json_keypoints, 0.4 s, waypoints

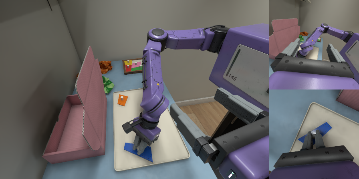R 554 19 29, 35 20 -92, 48 -88 -1, 15. L 447 107 334, 5 -100 -7, -100 -5 5, 94. Base. Camera 602 233 516, -17 -74 -65, -96 27 -6
{"right": {"points": [512.0, -4.9, 138.6, 545.7, 34.2, 28.9, 562.4, 3.9, 28.7]}, "left": {"points": [441.1, 226.9, 343.3, 390.1, 104.4, 337.2, 503.8, 110.4, 331.6]}, "base": [0.0, 0.0, 0.000]}

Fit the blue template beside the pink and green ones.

{"right": {"points": [510.4, -8.1, 165.1, 548.1, 25.2, 55.7, 557.8, 7.4, 55.5]}, "left": {"points": [440.8, 226.6, 343.5, 389.7, 104.1, 337.3, 503.4, 110.1, 331.8]}, "base": [-0.4, 0.0, 0.000]}
